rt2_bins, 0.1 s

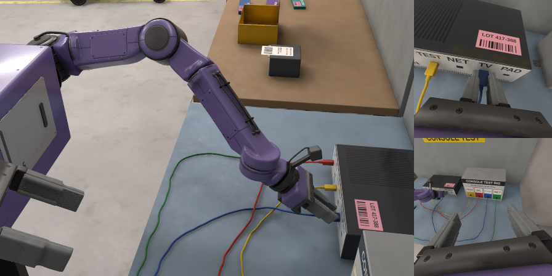R 370 -347 1260, 85 17 -50, 26 -96 11, 94. L 747 78 918, 78 -1 -63, -1 -100 0, 20. Base. Camera 590 -698 1647, -12 81 -57, 99 14 -1

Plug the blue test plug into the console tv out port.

0 128 128 128 128 128 128 0 128 128 128 128 128 128 155 128 128 128
